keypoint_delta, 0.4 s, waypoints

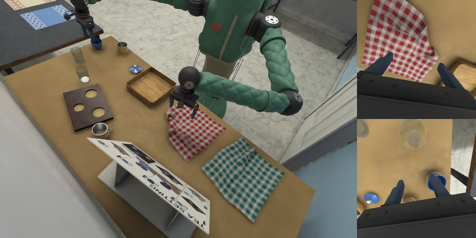R -464 679 1040, -2 100 -2, -75 0 66, 62. L 101 686 536, 0 100 0, -86 0 51, 110. Base. Camera 1618, 10 81 57, 99 -12 0

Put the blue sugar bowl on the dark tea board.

R495550591526501485480501523 L500499501500500499500500499 B500500500
